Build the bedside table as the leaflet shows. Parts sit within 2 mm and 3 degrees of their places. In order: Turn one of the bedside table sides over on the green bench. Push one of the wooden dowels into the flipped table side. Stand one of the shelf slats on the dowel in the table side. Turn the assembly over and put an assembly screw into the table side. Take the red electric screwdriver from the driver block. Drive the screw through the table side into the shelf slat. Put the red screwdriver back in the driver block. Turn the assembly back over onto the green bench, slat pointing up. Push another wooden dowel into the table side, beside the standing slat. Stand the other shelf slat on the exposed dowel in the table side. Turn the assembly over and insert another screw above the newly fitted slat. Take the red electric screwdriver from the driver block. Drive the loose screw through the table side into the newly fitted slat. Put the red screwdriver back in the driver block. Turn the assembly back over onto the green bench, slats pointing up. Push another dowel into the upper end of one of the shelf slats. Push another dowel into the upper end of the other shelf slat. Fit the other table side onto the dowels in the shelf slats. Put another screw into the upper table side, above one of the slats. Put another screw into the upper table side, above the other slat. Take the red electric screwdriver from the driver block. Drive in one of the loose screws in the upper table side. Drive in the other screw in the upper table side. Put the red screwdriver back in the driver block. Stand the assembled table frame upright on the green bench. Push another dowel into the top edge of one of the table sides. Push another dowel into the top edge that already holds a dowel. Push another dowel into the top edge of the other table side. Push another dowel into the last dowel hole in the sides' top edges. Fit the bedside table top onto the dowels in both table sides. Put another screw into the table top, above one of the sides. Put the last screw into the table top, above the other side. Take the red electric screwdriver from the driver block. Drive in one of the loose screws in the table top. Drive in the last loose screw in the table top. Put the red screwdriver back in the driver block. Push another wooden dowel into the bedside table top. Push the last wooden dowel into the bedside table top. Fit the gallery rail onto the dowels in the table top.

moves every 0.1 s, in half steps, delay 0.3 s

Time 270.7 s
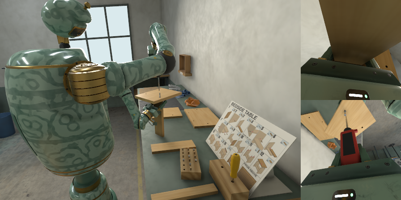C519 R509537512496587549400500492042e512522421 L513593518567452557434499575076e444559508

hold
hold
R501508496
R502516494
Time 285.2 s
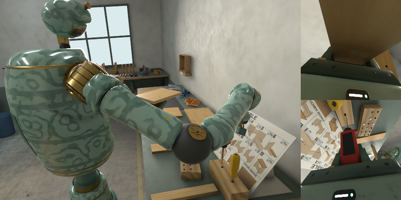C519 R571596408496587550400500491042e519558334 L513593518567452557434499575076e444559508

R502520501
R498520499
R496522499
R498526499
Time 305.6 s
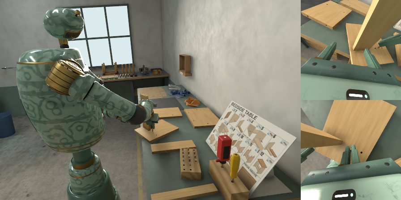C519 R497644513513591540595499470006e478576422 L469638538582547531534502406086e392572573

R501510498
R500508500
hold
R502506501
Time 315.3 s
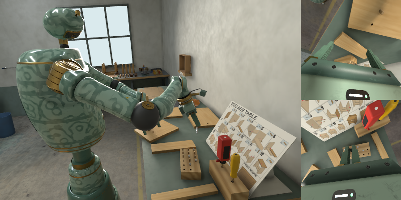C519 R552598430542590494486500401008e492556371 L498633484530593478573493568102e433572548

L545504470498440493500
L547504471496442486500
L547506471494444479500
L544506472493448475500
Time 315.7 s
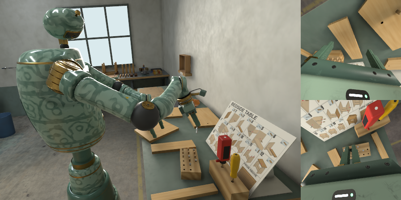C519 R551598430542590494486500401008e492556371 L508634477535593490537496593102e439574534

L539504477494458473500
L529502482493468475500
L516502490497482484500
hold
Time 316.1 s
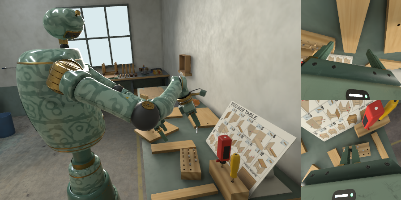C519 R551598430542591494486500401008e492556371 L517635472550587501502497600102e440577524

hold
hold
hold
hold
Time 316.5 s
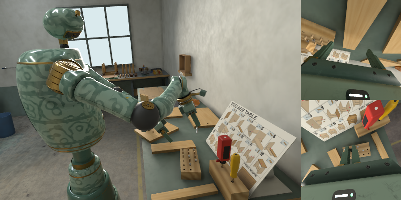C519 R551598430542591494486500401008e492556371 L520635470557582505491500600102e439579518

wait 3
L491518501e497502503
L482538503e491508501
L476554503e484516497
L474560502502500501500e483520493
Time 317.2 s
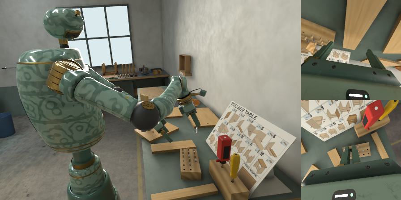C519 R551598430542591494486500401008e492556371 L520636470557582505491500600102e439579519

L482554503e488516490
L491542501e493508487
L498530499
L498524499
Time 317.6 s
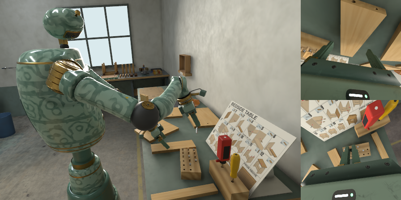C519 R551598430542591494486500401008e492556371 L515649471557582506491499600102e436583517

L498514499
hold
hold
L499498502500500500460
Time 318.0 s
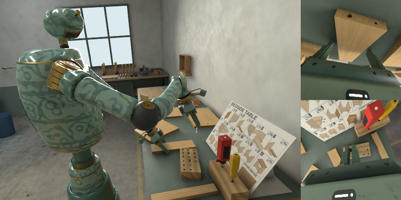C519 R551598430542591494486500401008e492556371 L515655471557582506491499600102e436583515

L499498502500500500460
L500498500500500500460
L500498500500500500490
L498498499500500500490
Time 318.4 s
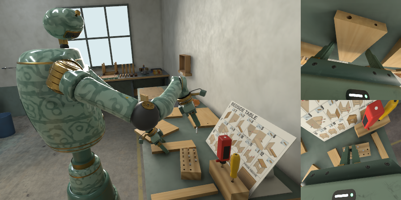C519 R551598430542591494486500401008e492556371 L515655471557582506491499600075e436583515

L498498499500500500490
hold
hold
L500498500
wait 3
L500476500
L499454502503502499500
L496438507510508501500
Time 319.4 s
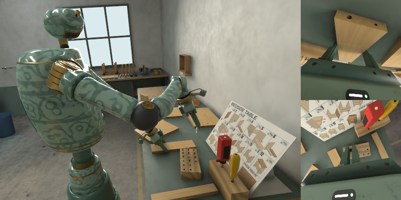C519 R551598430542591494486500401008e492556371 L515655471557582506491499600076e436583515

L492432512522516505500
L492442520535524509500e522476517
L490456526545532512500e524472510
L487462527546536514500e520474508
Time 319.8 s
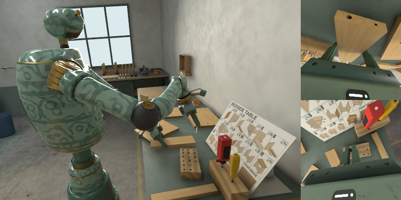C519 R551598430542591494486500401008e492556371 L514643473555583509498490600076e437582520

L487462529546538514500e518476510
L487462529543538516500e517476512
L487460529543540518500e517476514
L487460529543542518500e516474517
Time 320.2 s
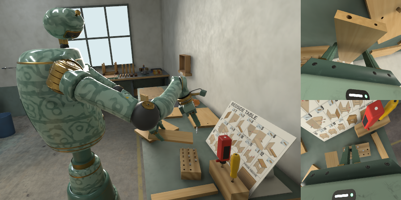C519 R552598430542591494486500401008e492556371 L512635477551583521521464591076e440577522

L489460530541542517500e515474519
L489458528538542518500e515472519
L487458527538542518500e514472521
L487458529538544518500e511470524
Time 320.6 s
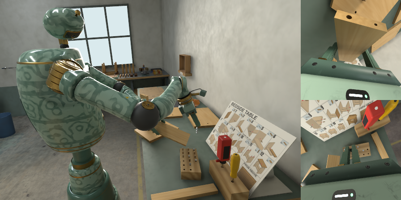C519 R552598430542591494486500401008e492556371 L509626485548581533555442560076e445571526

L489460528536544518500e509470526
L489460528536544518500e509468526
L487462527536544518500e508468528
L489460528536544518500
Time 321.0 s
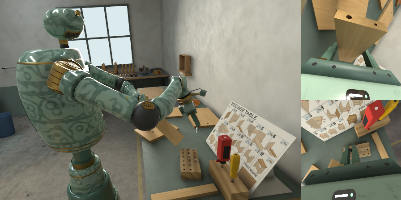C519 R552598430542591494486500401008e492556371 L506617490548578540578441522076e447564532

L489462528537546516500
L487464527538546514500
L488466526538544514500
L487470527538542514500
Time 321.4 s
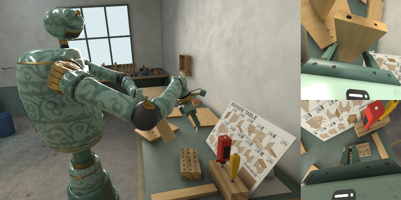C519 R552598430542591494486500401008e492556371 L504609496552573544585453478076e448557538

L485474527538542512500
L483478528541542511500
L483482528541540511500
L487488523535532509500
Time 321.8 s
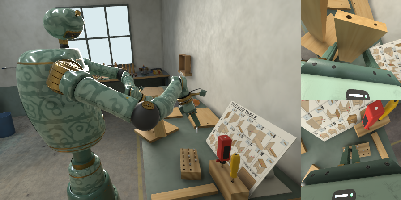C519 R552598430542591494486500401008e492556371 L501603502559566546576474440076e448551544

L488492519527524506500
L493496510516514503500
hold
hold
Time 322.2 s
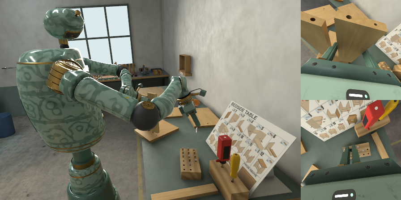C519 R551598430542591494486500401008e492556371 L498600507566559547559498419076e447546548

hold
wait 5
L501504503503500499500
L503510505505500497500
L503514503
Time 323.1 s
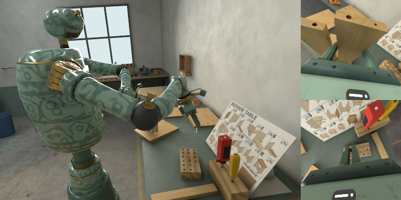C519 R551598430542591494486500401008e492556371 L498600508567558547557500418076e447546549

L501514503503498499500
L499510502
L498508499
L499508497
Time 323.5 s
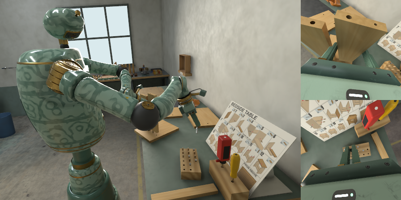C519 R551598430542591494486500401008e492556371 L499603509567556548558501418076e447548548

L500506500
hold
hold
L500504500
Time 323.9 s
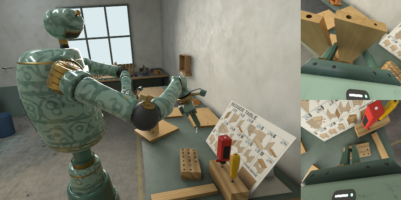C519 R551598430542591494486500401008e492556371 L498605509567556549558501419076e447549547

L500510500
L500516500
L501520503
L501524503
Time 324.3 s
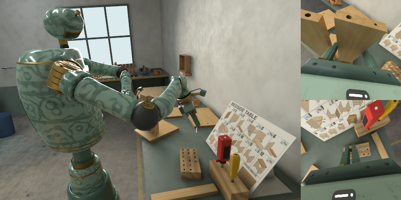C519 R551598430542590494486500401008e492556371 L499606509567556549558502419076e447549547

L501528503
L501530503
L501528503
L501526503
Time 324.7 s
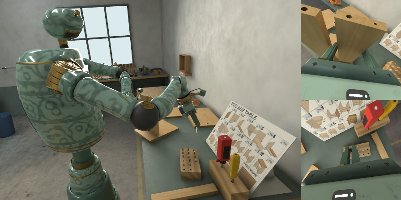C519 R551598430542590494486500401008e492556371 L499608509568554550558502419076e447551546

hold
hold
hold
hold
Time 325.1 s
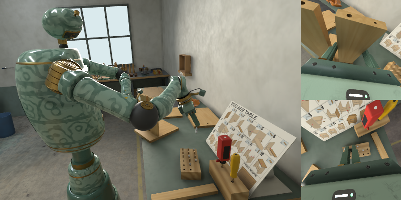C519 R551598430542590494486500401008e492556371 L499609509569553550558502419076e447552546

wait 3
L497512501
L497502501494500506510e503486505
L498500499496500507508
hold
hold
L498500499
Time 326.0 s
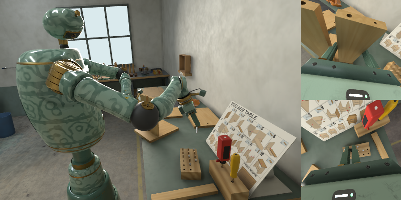C519 R552598430542591494486500401008e492556371 L499609509568554549558501419086e447551546

L501516503500500500500
L505534506501500498500
L506548506501500496500
L508560507501500496500
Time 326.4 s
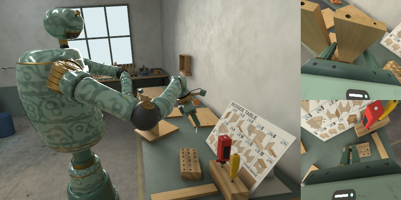C519 R551598430542590494486500401008e492556371 L499609509567555549558502419084e447551546

L510564507504502495500
L510564507
L510564507501500496500
L510564509501500496500e498528472
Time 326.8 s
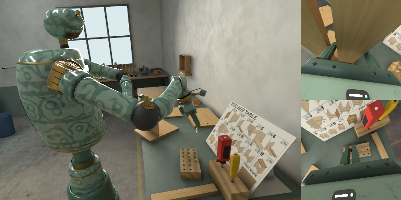C519 R551598430542590494486500401008e492556371 L501621511568553550558501419084e446557542

L508564509501500496500e494532471
L510564509504500495500e481546475
L508562507e481546473
L506556506501502496500e481540475
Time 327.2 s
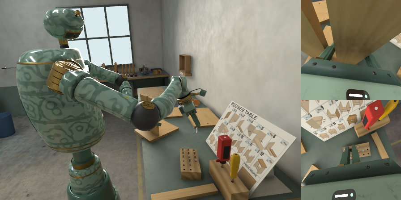C519 R551598430542590494486500401008e492556371 L504635513570550551558501419084e445564536

L503538503e482532484
L499522502500500500500e486522491
L498510499
hold
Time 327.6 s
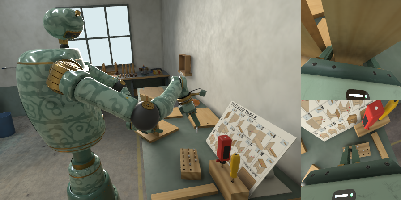C519 R552598430542590494486500401008e492556371 L506648514572547552558501418084e441573531

hold
L500498500500500500460
L500498500500500500460
L500500500500500500460
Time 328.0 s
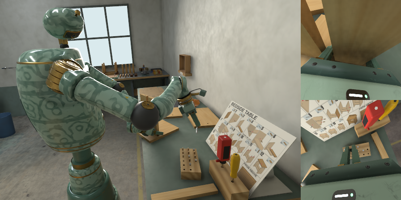C519 R551598430542591494486500401008e492556371 L506650514572547552558501419084e440574531

L500500500500500500490
L500500500500500500490
L500500500500500500490
hold
hold
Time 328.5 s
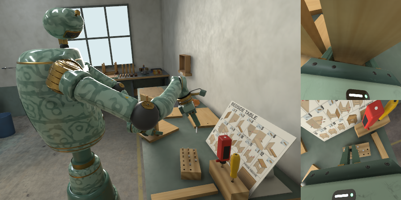C519 R551598430542590494486500401008e492556371 L506650514572547552558501419076e440574531

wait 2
L500476500
L500452500
L503422503501502498500
L502400501501502498500
L500396500494500498500e509450551
L503402499485500500500
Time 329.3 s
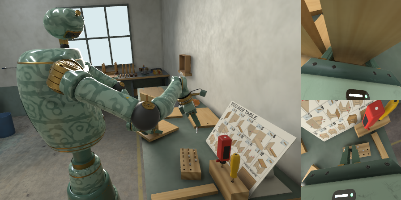C519 R552598430542591494486500401008e492556371 L505644514571549550558499419076e441570537

L504420499477500501500
L503432499472500502500
L500438500470498501500
L498440499468496501500
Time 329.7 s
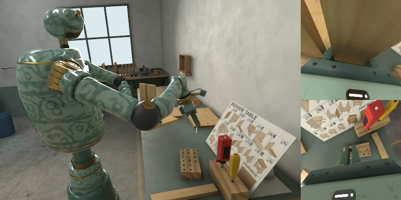C519 R552598430542591494486500401008e492556371 L505625514571555544558490419076e441560549

L498446499468494501500e487464536
L498448499470492501500e486466531
L497450501470492501500e483474528
L496454501470490501500e483474528
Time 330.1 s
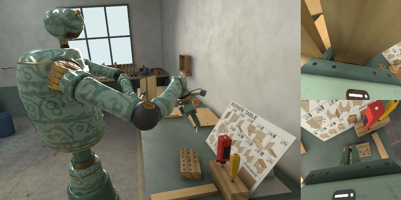C519 R552598430542591494486500401008e492556371 L505614513570566529560469426076e437552559

L495458503470488501500
L497460503471488499500
L495466503471486499500
L493470502471486499500
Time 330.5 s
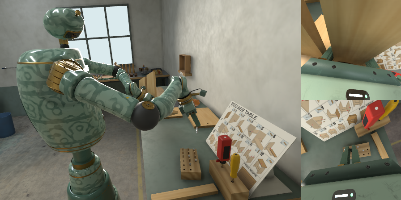C519 R552598430542591494486500401008e492556371 L504606513567572515565451442076e432547566

L494472505471484497500
L496474505474482496500
L494476505474482496500
L494478506474480496500
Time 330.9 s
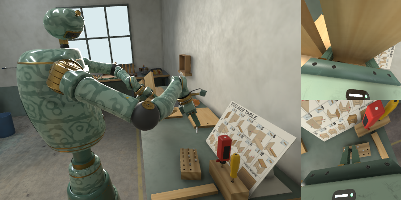C519 R552598430542591494486500401008e492556371 L504600514568573502569437464076e426546571

L494478506475480494500
L494482506475480494500
L495486509475478492500
L495488509475478492500
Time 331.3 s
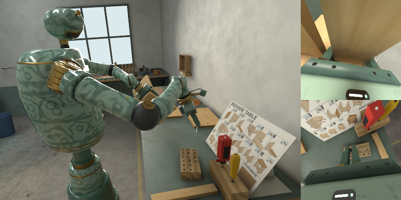C519 R552598430542591494486500401008e492556371 L504596515571570496570429487076e422548574

L495490509478478491500
L495494509478478491500
L493498508476478488500
L495498509477478487500
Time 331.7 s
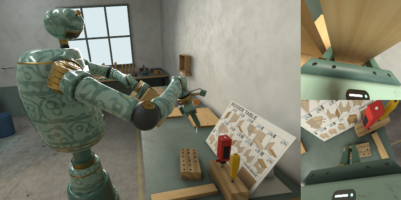C519 R552598430542591494486500401008e492556371 L503594517578563494563424518076e415553576

L495500511479478487500
L495502511479478487500e482528492
L495504509479478485500e480532490
L495502509480478483500e481534488
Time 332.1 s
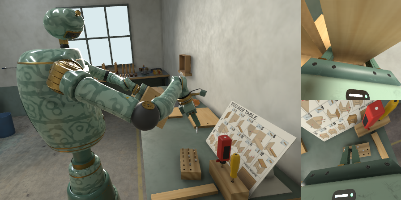C519 R552598430542591494486500401008e492556371 L503594519585552497549423542076e409561575

L495498511481478481500e479534485
L495492511479478479500e478534485
L495482511479480479500e479530485
L495472511482482478500e484526484
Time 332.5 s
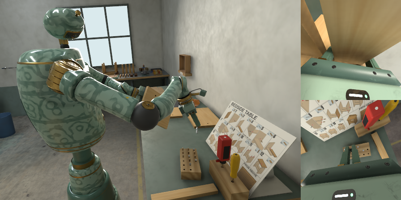C519 R552598430542591494486500401008e492556371 L503596521592540504529427562076e404569572

L495466511482482476500e486526483
L495466509481482475500e487526481
L495468509481484473500e488526479
L495470509482484471500e488526477
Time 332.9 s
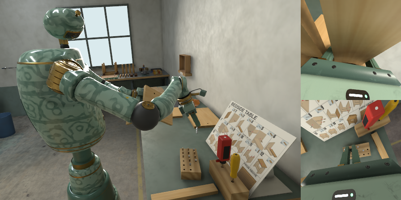C519 R552598430542591494486500401008e492556371 L502592524596524514506434575076e400576568

L495474509484486472500
L496474507484488470500
L493476508485488468500
L494478506483488467500
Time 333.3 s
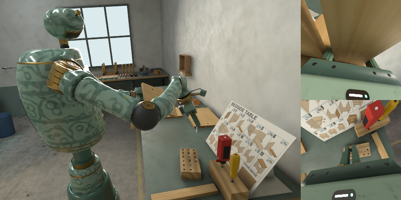C519 R552598430542591494486500401008e492556371 L502586526597506524483447583076e397582563

L494482506483490467500
L494488505485492468500
L494492505485494466500e504518474
L494496505486496464500e506518473
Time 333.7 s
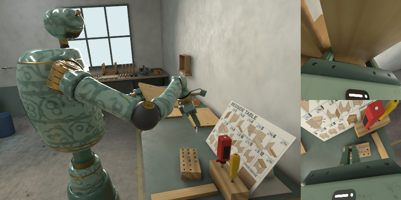C519 R552598430542591494486500401008e492556371 L501583528593486533464463586076e395588557

L494500505486498464500
L495502503485498466500
L496500501486498471500
L496500501488498477500
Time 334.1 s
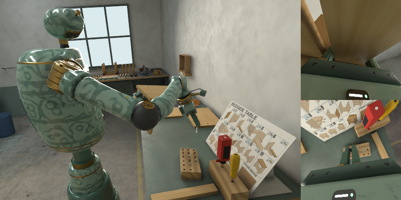C519 R552598430542591494486500401008e492556371 L500582529586466538454482587076e396592551

hold
L497494501495500494500
L498494499497500495500
hold
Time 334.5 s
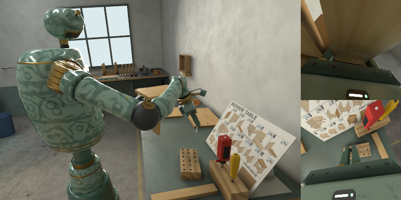C519 R552598430542591494486500401008e492556371 L500584530578454542451498587076e397595545

hold
hold
hold
hold
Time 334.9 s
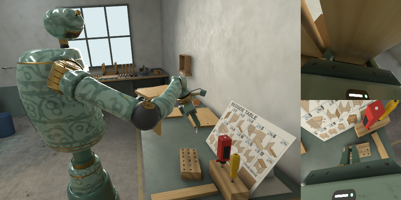C519 R552598430542591494486500401008e492556371 L500584530578453542451498587076e397595545

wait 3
L498500499
L498510499
L500520500499500496500
L500526500502500494500
L500526500
L501520498
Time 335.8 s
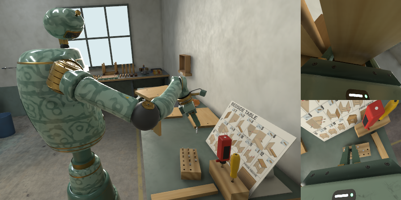C519 R552598430542591494486500401008e492556371 L500586530578453542451498587076e398595544

L498510499
L497504501
L498500499497500497500
hold
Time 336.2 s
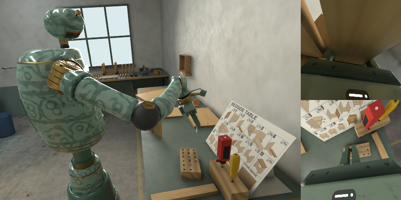C519 R552598430542591494486500401008e492556371 L500592529577451541451497587076e398596541

L501498498
hold
hold
hold
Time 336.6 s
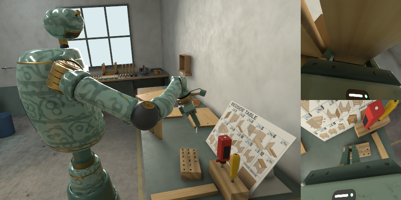C519 R551598430542591494486500401008e492556371 L500593530577451542451499587076e398597541

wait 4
R490488526501488496500
R478474556504474493500
R466462582509462492500
R459456596511454493500
R455452603511452493500
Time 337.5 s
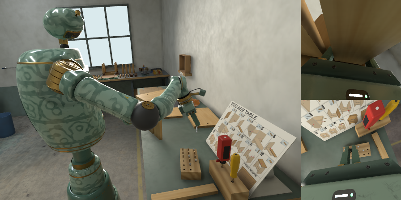C519 R551597432543590496490501401008e492556371 L500593530577452542451499587076e398597541

R451450604509452492500
R447450601508454494500
R444450598508454496500
R441448595505454497500
